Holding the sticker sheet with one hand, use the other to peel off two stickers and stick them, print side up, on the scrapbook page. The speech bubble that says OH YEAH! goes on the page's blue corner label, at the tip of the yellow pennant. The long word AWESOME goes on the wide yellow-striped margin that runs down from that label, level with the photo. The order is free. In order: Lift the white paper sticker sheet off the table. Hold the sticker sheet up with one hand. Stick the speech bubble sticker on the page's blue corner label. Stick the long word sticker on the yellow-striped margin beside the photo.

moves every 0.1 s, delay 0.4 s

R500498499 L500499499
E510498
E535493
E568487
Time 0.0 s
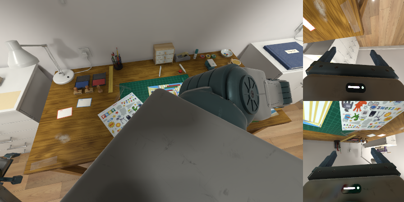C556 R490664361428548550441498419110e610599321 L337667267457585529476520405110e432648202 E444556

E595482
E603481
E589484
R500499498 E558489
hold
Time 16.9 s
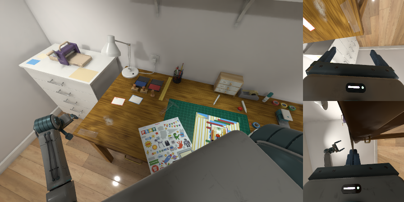C551 R503710289422499563500600501000e570638206 L377669342477585547431520430110e427650239 E474550

R501472500492500493500
R505476501496499490500
R506482501501498486500
R507485501504497483500
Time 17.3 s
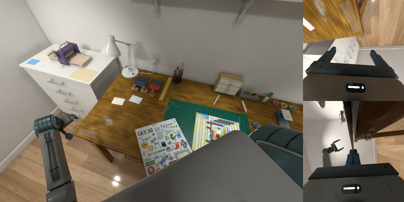C551 R497707287423504563502600496000e566635200 L377669342477585547431520430110e427649239 E474550

R507487501506497481500
R508487501507497480500
R508487502507498480500
R509487502507498480500 L502498500501499499460
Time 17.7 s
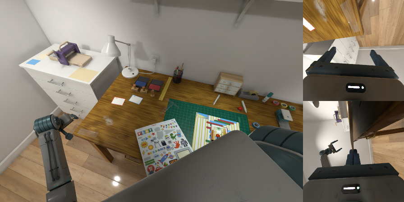C551 R497699287423516562511599489000e568629193 L377669342477585547431520430110e427650239 E474550

R509487503507498480500 L507494503503496494460
R509488503507497480500 L513490506505492488460
R509487503507497480500 L519486509506489483500
R509486503507497481500 L522485510507488480500
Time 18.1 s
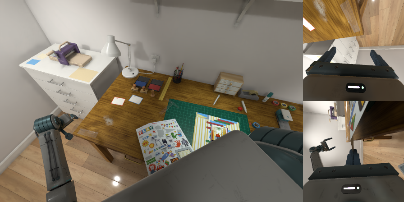C551 R499695287425528560532595496000e569625189 L377669342477585547431520430110e427650239 E474550

R510479505505498485500 L523484511507488479460
R511471508 L523484511506488479500
R512463512 L523484511505488479500
R512458517501501499500 L523483512504488478500
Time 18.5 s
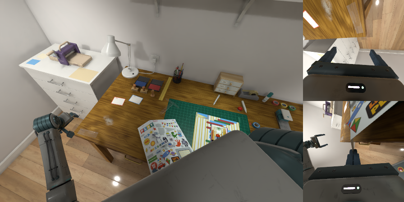C551 R502692288431539561551586504000e569621185 L380667344482585549438529427096e427649240 E474550

R509455527500505501500 L524483512503488478500
R507454537499510502500 L524483512502488477500
R504455549499514503500 L524484511501489477500
R502457557499518503500 L523484510500489477500
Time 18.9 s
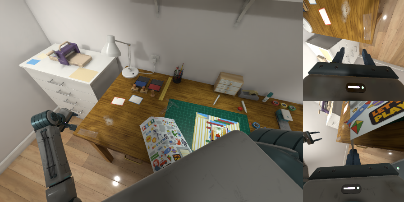C551 R505684291435545561562578508000e570618182 L387662347495584553457546423056e427648242 E474550

R502459562499519503500 L523483511500490477500
R503462565500521503500 L524482511499490477500
R505466568500522503500 L524483511498490476500
R507470570500523503500 L525482510496490476500
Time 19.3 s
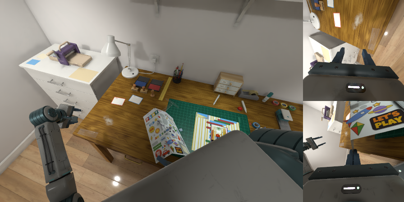C551 R507671300439545565561579503000e571619184 L394658351508583556480556420056e426647245 E474550

R507474571499524503500 L524482510495491477500
R508477572498524503500 L524483510494492477500
R507481572498525503500 L524483510493492477500
R506483572497525503500 L524482510493492477500
